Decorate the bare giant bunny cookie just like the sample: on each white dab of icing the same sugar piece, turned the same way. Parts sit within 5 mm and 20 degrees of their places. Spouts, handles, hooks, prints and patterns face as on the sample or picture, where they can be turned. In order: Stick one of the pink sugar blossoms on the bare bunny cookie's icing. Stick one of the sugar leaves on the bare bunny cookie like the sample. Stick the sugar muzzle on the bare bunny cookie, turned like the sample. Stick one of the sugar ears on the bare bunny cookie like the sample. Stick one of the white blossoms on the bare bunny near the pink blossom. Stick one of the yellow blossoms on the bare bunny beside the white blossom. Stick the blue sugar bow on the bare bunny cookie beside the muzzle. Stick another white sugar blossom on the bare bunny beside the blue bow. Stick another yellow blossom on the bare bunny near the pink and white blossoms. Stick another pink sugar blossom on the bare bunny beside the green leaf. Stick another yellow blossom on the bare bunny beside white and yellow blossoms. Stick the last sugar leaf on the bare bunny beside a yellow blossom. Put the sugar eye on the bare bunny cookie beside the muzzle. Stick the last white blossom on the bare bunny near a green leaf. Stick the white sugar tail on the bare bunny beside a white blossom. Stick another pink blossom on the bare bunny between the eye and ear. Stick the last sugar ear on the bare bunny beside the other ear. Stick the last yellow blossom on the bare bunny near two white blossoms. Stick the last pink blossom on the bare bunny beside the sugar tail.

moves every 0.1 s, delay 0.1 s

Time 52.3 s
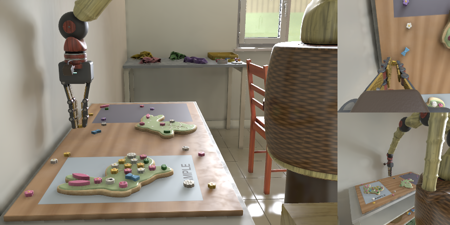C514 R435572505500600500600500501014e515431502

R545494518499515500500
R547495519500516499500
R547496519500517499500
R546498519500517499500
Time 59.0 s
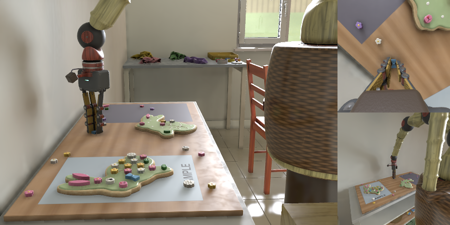C514 R444579513500600500581500441015e516431507

hold
R502488501
R503480501
R506478502
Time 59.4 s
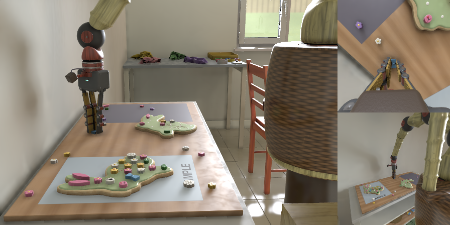C514 R444579513500600500581500441015e516431507

R515484502
R525488504
R535491506
R546494507
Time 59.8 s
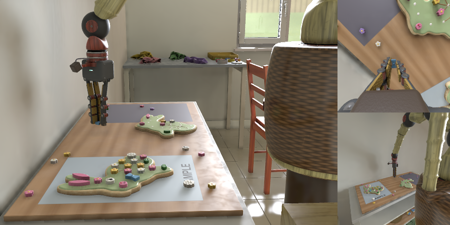C514 R449571514499600500581500441015e520423507

R552495508500501499500
R554496508
R553497509
R548498508
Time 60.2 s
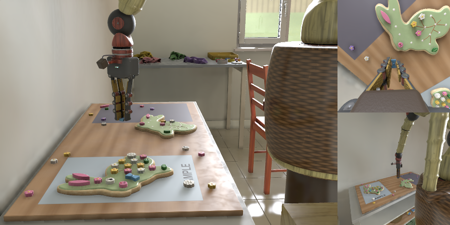C514 R469570517499600500581500441015e528413509

R542499506500501499500
R530501505
R519502503
R509501502500500500500
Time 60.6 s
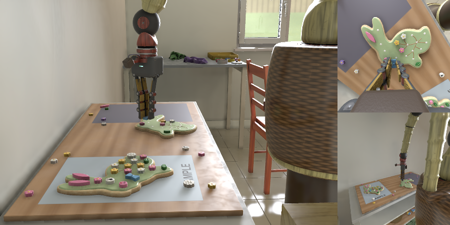C514 R486570519500600500580500440015e534407511

hold
hold
hold
hold
R502502500
